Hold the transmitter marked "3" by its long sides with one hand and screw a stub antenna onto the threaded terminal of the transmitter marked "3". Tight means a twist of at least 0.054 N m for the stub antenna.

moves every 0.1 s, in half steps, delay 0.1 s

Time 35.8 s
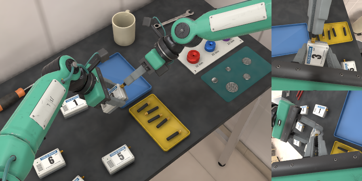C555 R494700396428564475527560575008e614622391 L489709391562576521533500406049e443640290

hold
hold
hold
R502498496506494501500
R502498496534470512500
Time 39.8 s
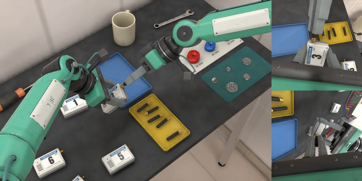C555 R494700396427564475463433435008e618629393 L489709391562576521533500405049e443640290

R499496497414578467500e495500502
R501498498412580466500e495500502
R501498498411580468500e496504503
R501500498411580468500e496504503
R501498498412580466500e495502502
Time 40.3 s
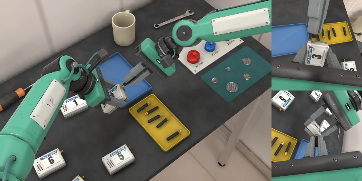C555 R494700396428564475431437536008e618629393 L489709391562576521533499405049e443640290

R501498498412580466500e495502502
R501498498412580466500e495502502
R501498498414578467500e493498501
R501498498425568472500
R502498496438556476500
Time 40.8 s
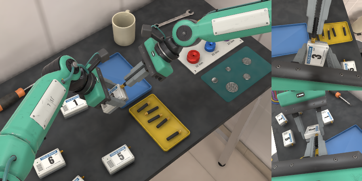C555 R494700396428565475470503595008e618629393 L489709391562576521533499405049e443640290

R502498496453544482500
R499498497466532488500e489492499
R499496497481518493500
R501498498
hold
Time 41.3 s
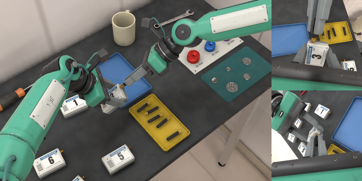C555 R494700396428564475513548587008e616625392 L489709390562576521532499405049e443640290

hold
R501498498491508496500
R501498498481518493500
R501496498478522491500
R499496497478522491500
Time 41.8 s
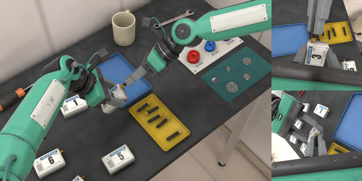C555 R494700396428565475519553583008e615624392 L489709391562576521533499405049e443640290

R499498497485514495500
hold
R501498498
hold
R501496498500502500522
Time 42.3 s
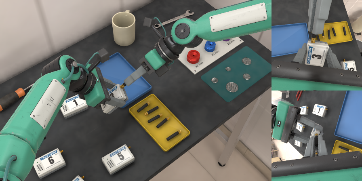C555 R494700396428564475530562572009e615623391 L489709391562576520532499405049e443640290

hold
hold
R500498496
R504494497
R526476506
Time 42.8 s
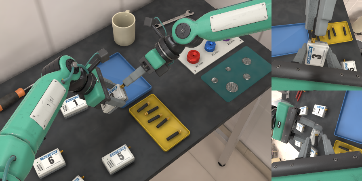C555 R494700396427564475531562572031e615622391 L489709390562576521532500405049e443640290

R548452515
R553430515
R544424510 L500498496501500503500
R524448505501498498500 L488504488499504511500
L477510478496508518500
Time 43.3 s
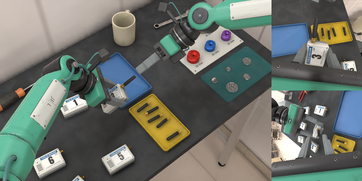C555 R504688399427564475531562572031e626619386 L489709390561576521532500405049e443640290

L466514470494510526500
R499498497 L458518464492512534500
L455516460492514539500
L456518458492514539500
L453518459490514538500e514478503
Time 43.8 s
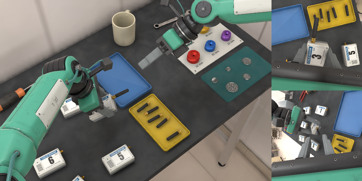C555 R505685400428565475530562572031e627618385 L480714383542590512523502403049e446632289

L452518461491514538500e504494500
L452516461491514538500e503496499
L456518463491512536500e503496499
L464526469494510530500e498508504
L475536479497508521500e492526507
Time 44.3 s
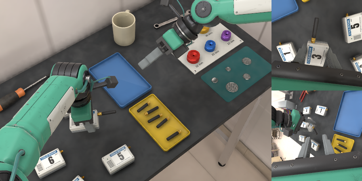C555 R505686400428565475530562572031e627618385 L469719375513599502511501401049e447627288

L486544487497504510500e486542506
L495544493
L500538496
L501526498502500501500
L502518496
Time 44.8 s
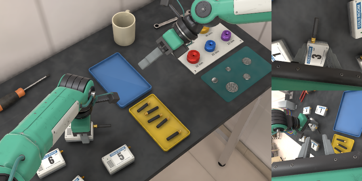C555 R505686400428565475531562572031e627618385 L464729371501600500506499400049e445634289

L501510498
hold
L499500497
hold
hold
L499498497
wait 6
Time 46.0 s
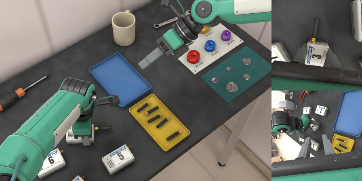C555 R505685400428565475530562572031e627618385 L465733372500600500507500400049e445635290

hold
L501498498500500500517
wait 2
L500498496
L500492496
L499472497
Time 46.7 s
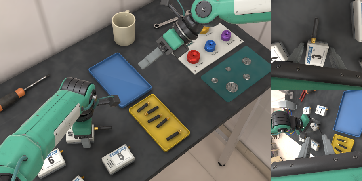C555 R505685400428565475530562572031e627618385 L465733372500600500506500400066e445635290

L501448498
L501420498
L502404496
L501408498
L502426496
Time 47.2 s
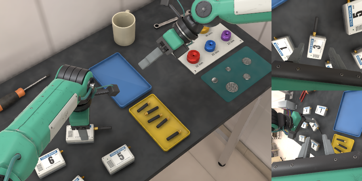C555 R505685400428565475530562572031e627618385 L464718372500600500506500400066e445627287

L499458497
hold
hold
hold
hold
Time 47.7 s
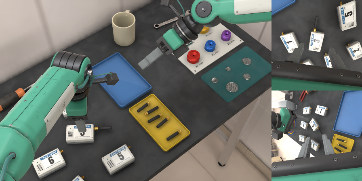C555 R505686400428565475530562572031e627618385 L464708372500600500506500400066e446623285

hold
hold
hold
hold
hold
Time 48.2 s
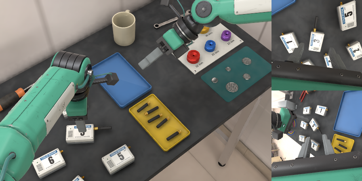C555 R505685400428565475530562572031e627618385 L465708372500600500506500400066e446623285

hold
hold
hold
hold
hold
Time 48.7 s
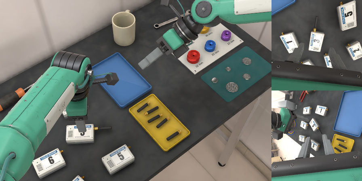C555 R505685400428565475530562572031e627618385 L465708372500600500506500400066e446623285

done
